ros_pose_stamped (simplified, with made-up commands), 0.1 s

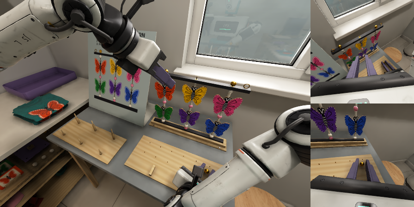R 436 -109 746, 76 -39 -51, -46 -89 0, 26. L 496 81 1072, 56 -41 -72, -60 -80 0, 23. Base. Camera 154 23 1251, 77 21 -60, 26 -96 0
right_pose: {position: {x: 0.4360, y: -0.1092, z: 0.7465}, orientation: {x: 0.845, y: -0.208, z: 0.479, w: 0.116}}
right_gripper: {position: 0.0264}
left_pose: {position: {x: 0.4963, y: 0.0806, z: 1.0719}, orientation: {x: 0.880, y: -0.290, z: 0.356, w: 0.118}}
left_gripper: {position: 0.0226}
base: {forward: 0.0000, left: 0.0000, turn_left: 0.000}

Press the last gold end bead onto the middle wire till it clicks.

right_pose: {position: {x: 0.4378, y: -0.1102, z: 0.7471}, orientation: {x: 0.877, y: -0.211, z: 0.419, w: 0.101}}
left_pose: {position: {x: 0.4963, y: 0.0802, z: 1.0719}, orientation: {x: 0.880, y: -0.291, z: 0.356, w: 0.118}}
